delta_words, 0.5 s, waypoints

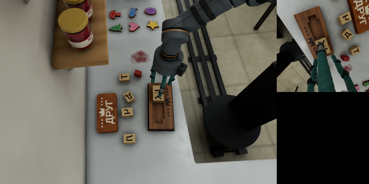R 78 762 369, -7 99 -11, -92 -10 -38, 69. Base. Camera 839, -2 91 41, 100 2 0

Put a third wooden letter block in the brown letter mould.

R right 20 down 15 away 106 tipnear 13 cw 13 tipleft 1 B500500500
